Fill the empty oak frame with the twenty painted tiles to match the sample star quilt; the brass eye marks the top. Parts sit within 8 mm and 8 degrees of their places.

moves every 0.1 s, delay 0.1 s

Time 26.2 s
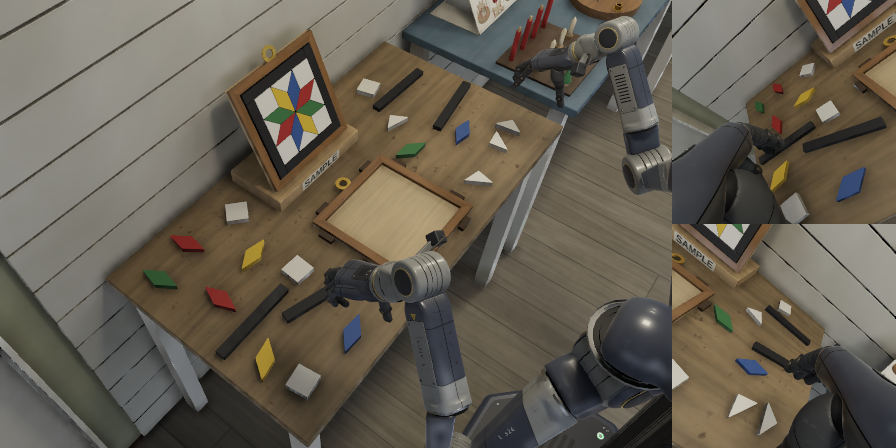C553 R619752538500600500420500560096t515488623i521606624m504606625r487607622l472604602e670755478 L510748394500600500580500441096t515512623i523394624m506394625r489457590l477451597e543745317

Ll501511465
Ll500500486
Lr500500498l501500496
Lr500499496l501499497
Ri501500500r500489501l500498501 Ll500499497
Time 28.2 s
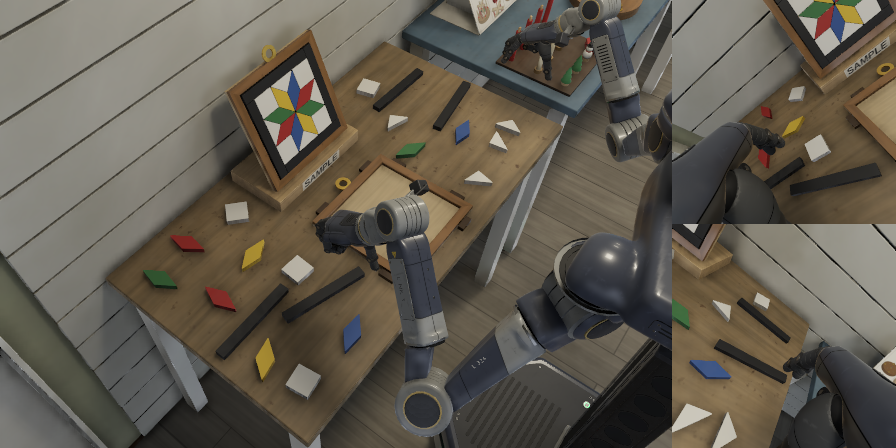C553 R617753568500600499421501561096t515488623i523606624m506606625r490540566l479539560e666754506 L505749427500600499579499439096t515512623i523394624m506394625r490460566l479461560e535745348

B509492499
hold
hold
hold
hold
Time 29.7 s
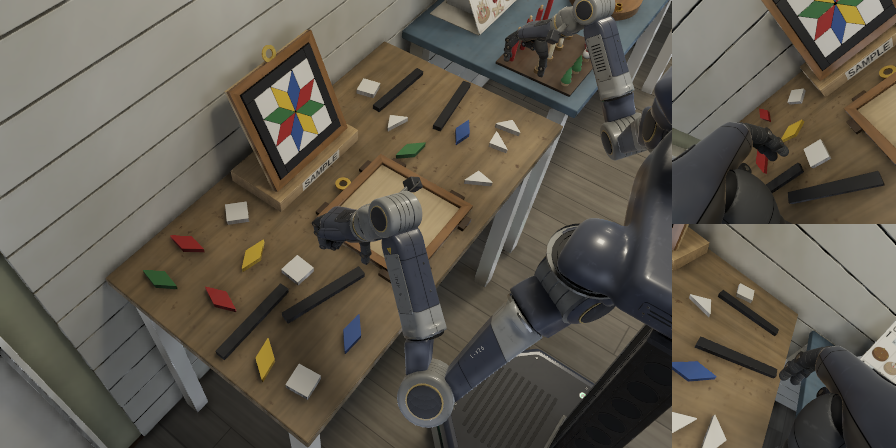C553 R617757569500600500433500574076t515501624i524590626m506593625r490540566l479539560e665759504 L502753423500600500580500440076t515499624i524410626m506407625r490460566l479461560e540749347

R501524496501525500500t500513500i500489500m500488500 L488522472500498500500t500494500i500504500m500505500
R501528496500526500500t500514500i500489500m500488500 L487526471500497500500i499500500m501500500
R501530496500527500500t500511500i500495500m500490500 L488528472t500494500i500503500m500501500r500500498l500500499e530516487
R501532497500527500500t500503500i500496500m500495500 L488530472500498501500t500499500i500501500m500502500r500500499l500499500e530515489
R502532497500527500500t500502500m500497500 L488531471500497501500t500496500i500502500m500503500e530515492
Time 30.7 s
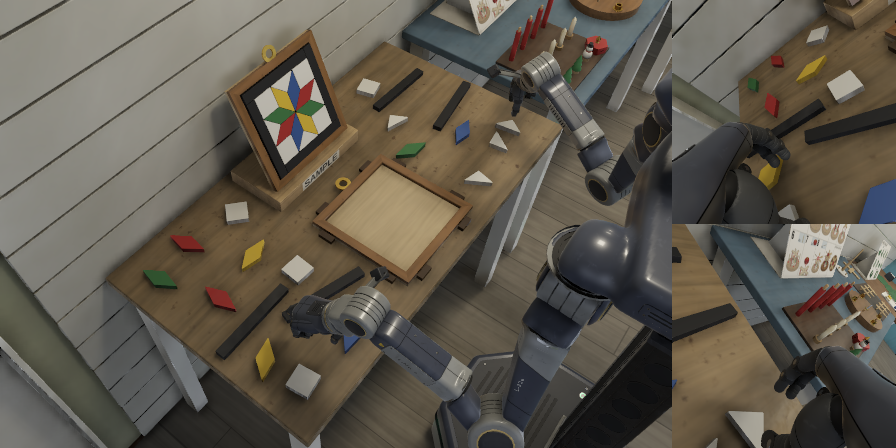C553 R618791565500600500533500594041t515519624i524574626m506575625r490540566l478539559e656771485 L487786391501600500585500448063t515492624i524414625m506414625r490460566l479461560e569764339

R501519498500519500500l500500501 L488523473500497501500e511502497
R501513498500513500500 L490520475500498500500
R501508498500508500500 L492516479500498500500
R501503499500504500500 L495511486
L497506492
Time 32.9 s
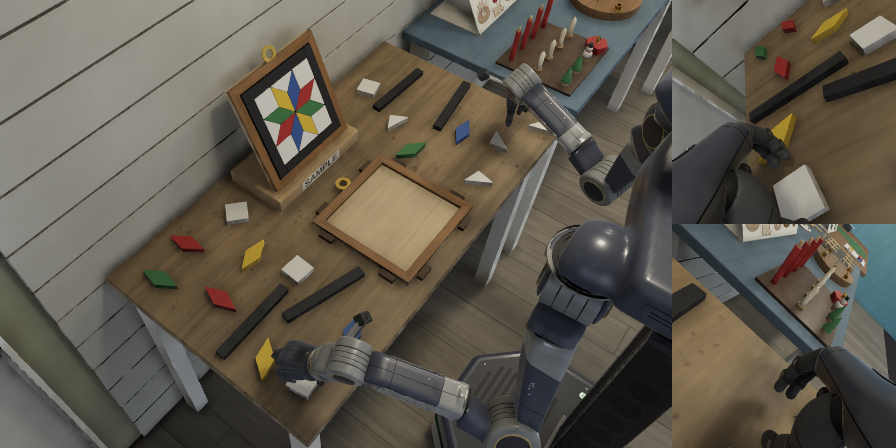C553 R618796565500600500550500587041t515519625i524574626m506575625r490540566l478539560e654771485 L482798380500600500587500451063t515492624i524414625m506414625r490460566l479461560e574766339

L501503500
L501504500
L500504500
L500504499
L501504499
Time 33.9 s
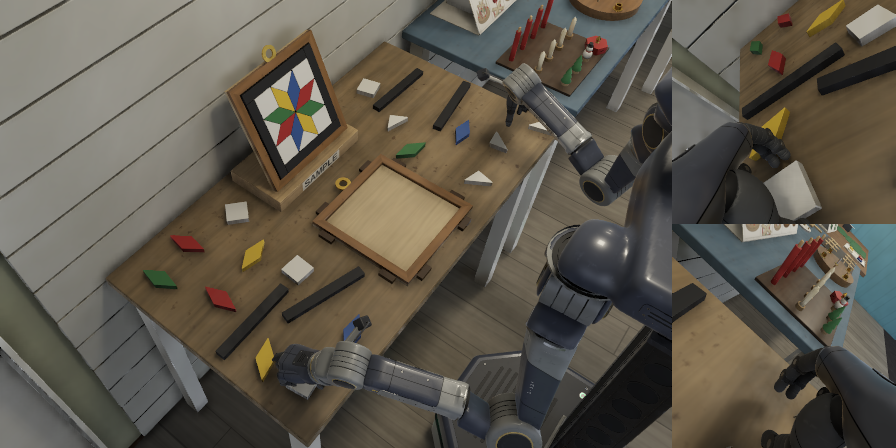C553 R618796565500600500550500587041t515519625i524574626m506575625r490540566l478539560e654771485 L482803380500600500587500451063t515492624i524414625m506414625r490460566l479461560e576767341

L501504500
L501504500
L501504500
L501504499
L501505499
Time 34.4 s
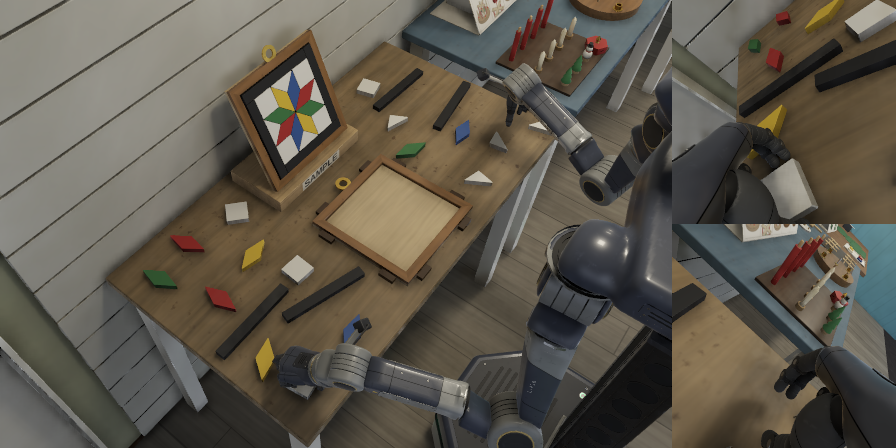C553 R618796565500600500550500587041t515519625i524574626m506575625r490540566l478539560e654771485 L482805380500600500587501451063t515492624i524414625m506414625r490460566l479461560e576767342

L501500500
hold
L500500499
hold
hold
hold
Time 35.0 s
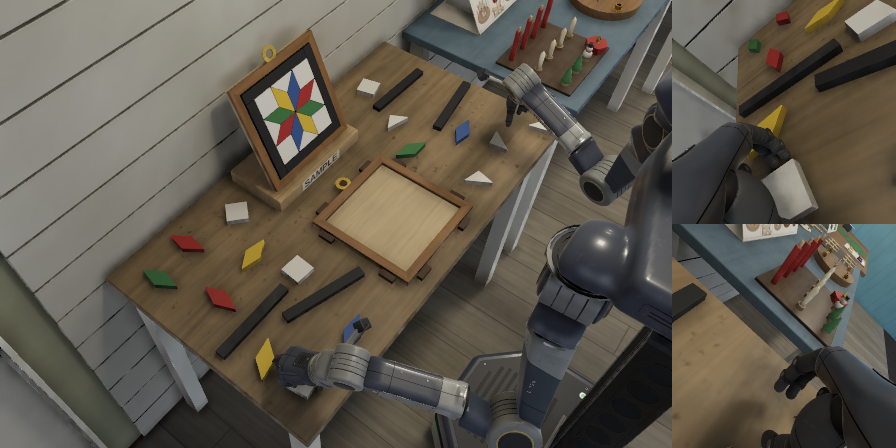C553 R618796565500600500550500587041t515519625i524574626m506575625r490540566l478539560e654771485 L482805380500600500587500451063t515492624i524414625m507414625r490460566l479461560e576767342

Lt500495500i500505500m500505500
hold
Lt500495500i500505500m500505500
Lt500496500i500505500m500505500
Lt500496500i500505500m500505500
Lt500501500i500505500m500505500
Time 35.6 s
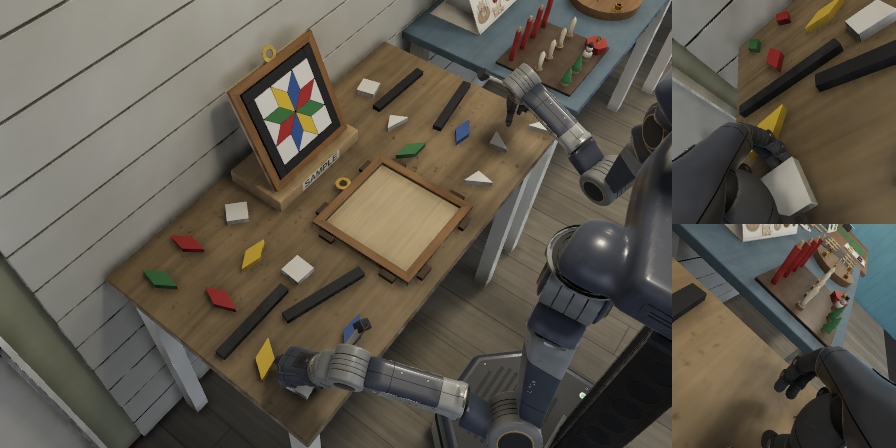C553 R618796565500600500550500587041t515519625i524574626m506575625r490540566l478539560e654771485 L482805380500600500587500451052t515487624i524420625m507420625r490460566l479461560e576767342

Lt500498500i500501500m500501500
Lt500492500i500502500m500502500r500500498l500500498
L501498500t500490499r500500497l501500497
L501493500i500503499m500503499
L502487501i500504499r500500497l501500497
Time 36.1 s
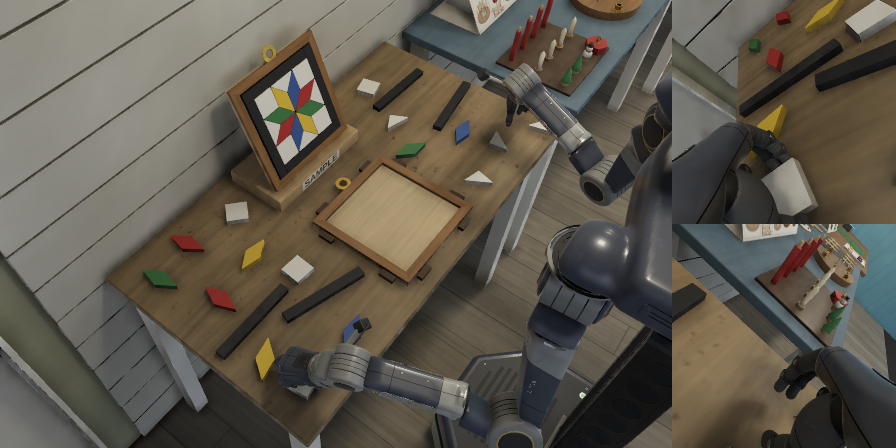C553 R618796565500600500550500587041t515519625i524574626m506575625r490540566l478539560e654771485 L482804380500600500587500451050t515486625i524421626m507421626r490460564l479461558e576767341

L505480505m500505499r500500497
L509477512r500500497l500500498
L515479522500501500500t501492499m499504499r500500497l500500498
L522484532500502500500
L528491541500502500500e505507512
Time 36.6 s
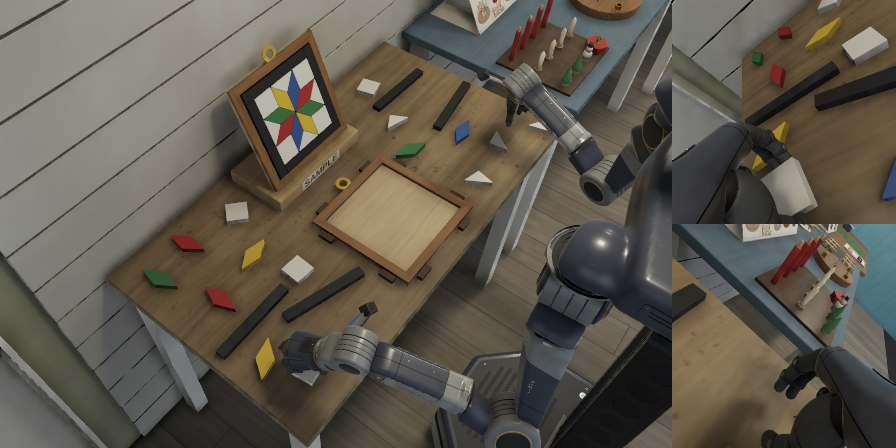C553 R618796565500600500550500587041t515519625i524574626m506575625r490540566l478539560e654771485 L488793389500600500586500449050t515487624i524421625m506422625r491460559l479461554e576768343

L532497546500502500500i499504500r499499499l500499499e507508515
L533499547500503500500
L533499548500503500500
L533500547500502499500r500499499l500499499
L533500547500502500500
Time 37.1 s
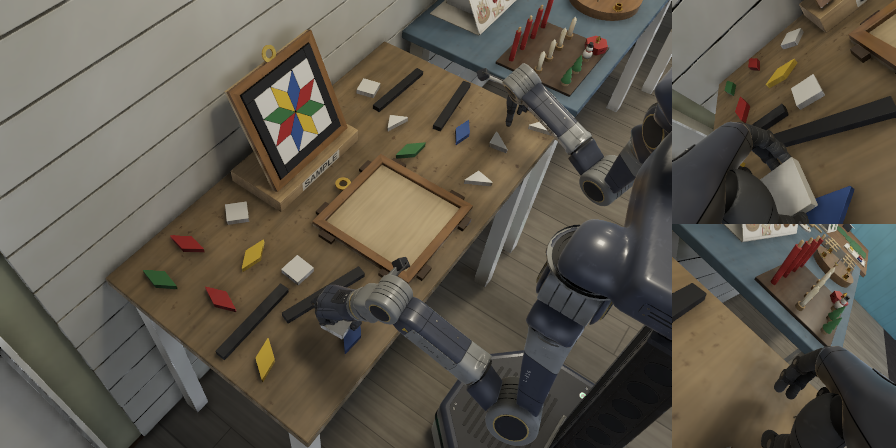C553 R618796565500600500550500587041t515519625i524574626m506575625r490540566l478539560e654771485 L506793416500600500584500446050t515487624i523421625m506422625r490459558l478459553e580773354

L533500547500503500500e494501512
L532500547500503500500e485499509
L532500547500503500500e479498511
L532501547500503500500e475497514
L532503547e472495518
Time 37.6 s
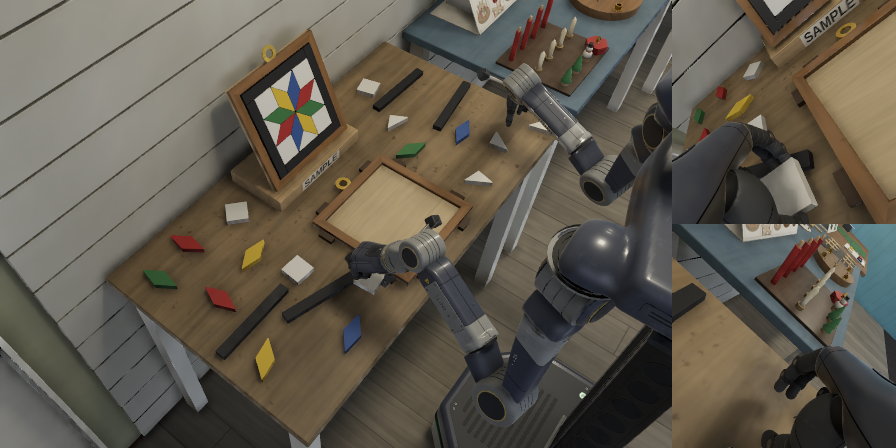C553 R618796565500600500550500587041t515519625i524574626m506575625r490540566l478539560e654771485 L521793440500600499581500442050t515487624i523421625m506422625r490459558l478459552e572773361

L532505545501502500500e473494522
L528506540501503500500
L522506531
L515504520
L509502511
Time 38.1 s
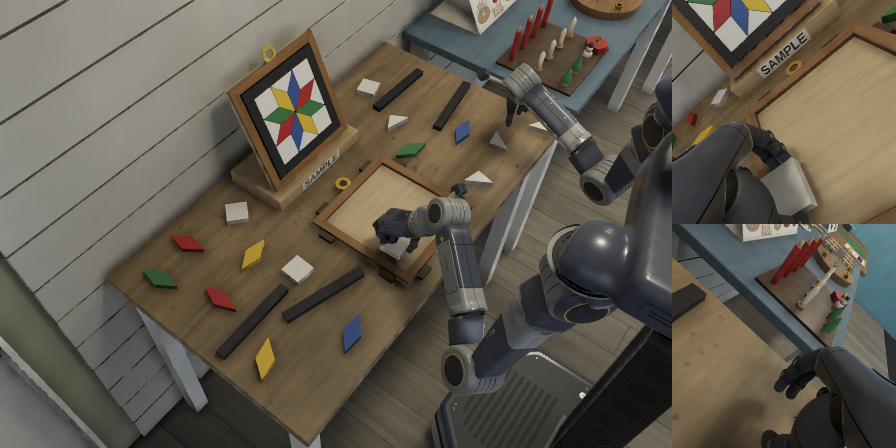C553 R618796565500600500550500587041t515519625i524574626m506575625r490540566l478539560e654771485 L536796462500600499579500439050t515487624i523421625m506422625r490459558l478459552e561770372

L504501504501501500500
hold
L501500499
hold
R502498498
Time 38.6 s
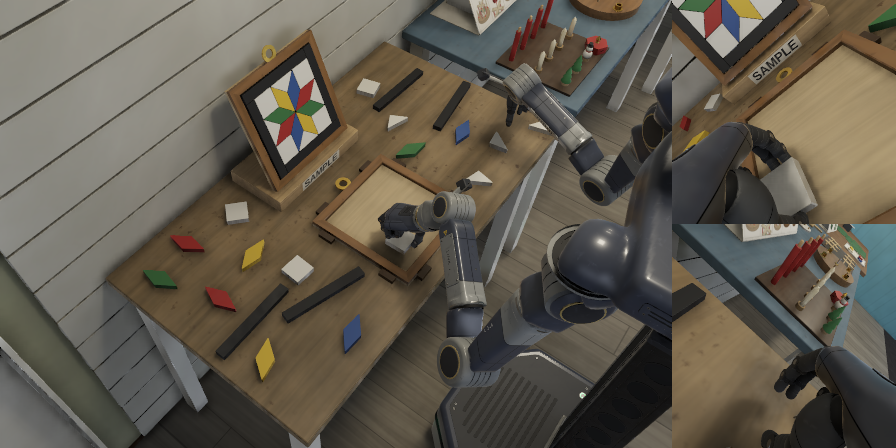C553 R618796565500600500550500587041t515519625i524574626m506575625r490540566l478539560e654771485 L537797464500600500579500438050t515487624i523421625m506422625r490459558l478459552e561770372

R507496496 Lt499492500m501503500r500499499
R516493492
R529490486
R539488482
R542489480
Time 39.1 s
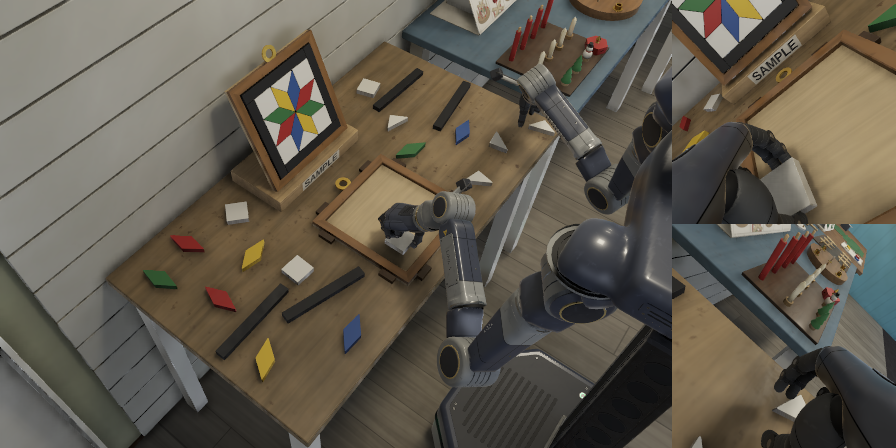C553 R630792560500600500550500587041t515519624i524574626m506575625r490540566l478539560e657774477 L537797464500600500579500438050t514486625i523421625m507421625r490458557l478459552e561770372

R538492481
R527496487 Lt502492499m500504499
R515498493
R507499496
R502500498
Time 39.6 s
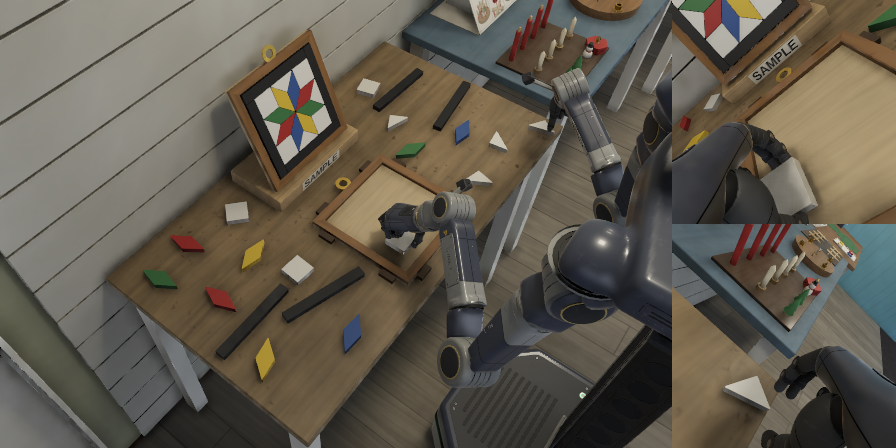C553 R643790554500600500550500587041t515519624i524574626m506575625r490540566l478539560e659776467 L537797464500600500579500438050t515486624i523421625m507421625r490458557l478459552e561770372

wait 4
R500499499
hold
hold
hold
R500501501 L500501499
R499502502500499500500 L500503498
R499503503 L501504498499501501500
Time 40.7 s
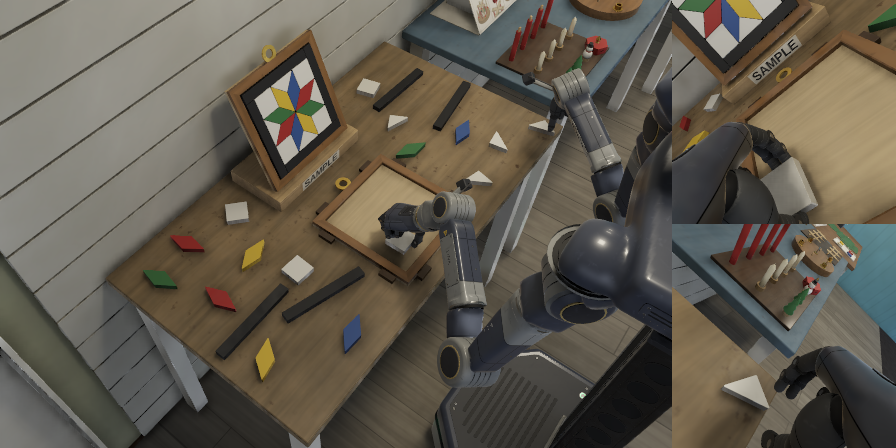C553 R643791554500600500549500587041t515519624i524574626m506575625r490540566l478539560e659776468 L537797464500600500579500438050t515486624i523421625m507421625r490458557l478459552e561770372

R500503503501499500500 L501503499
R500502503501498500500 L501503499
R500502503 L501504499
R500502503500499500500 L500504499
R500503503 L500504499
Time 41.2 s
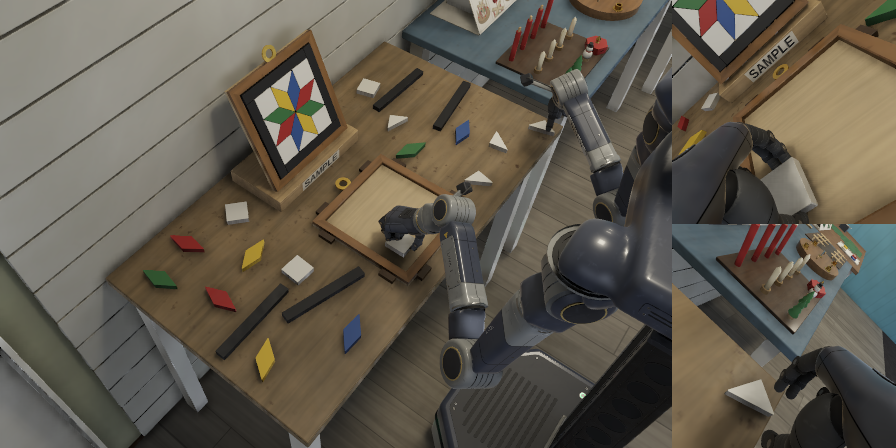C553 R642792557500600500547500588041t515519624i524574626m506575625r490540566l478539560e659775468 L537799464499600499578500438050t515486624i523421625m507421625r490458557l478459552e562770372

R500503503500499500500 L500505499
R500503503 L501505499
R500502503500499500500 L501504499
R500502503 L500503499
R500502503500499500500
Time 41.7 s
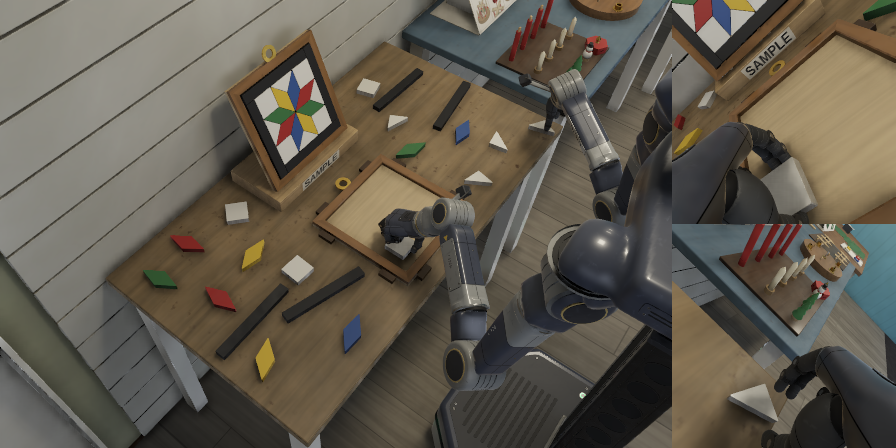C553 R642794559500600500546500589041t515519624i524574626m506575625r490540566l478539560e659775469 L537802464499600499578500438050t515486624i523421625m507421625r490458557l478459552e564771371

R500502503500498500500
R500502503
R500503503501499500500
R499503503
R500503502500499500500
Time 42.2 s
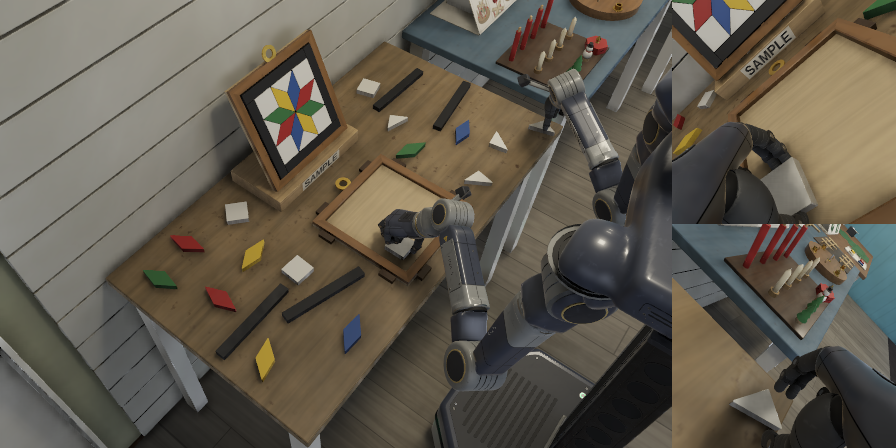C553 R642796561500600500543500590041t515519624i524574626m506575625r490540566l478539560e659775470 L537802464499600499578500438050t515486624i523421625m507421625r490458557l478459552e564771371

R500502503
R500502503500499500500
R499502503
R500502502500499500500
R500502502
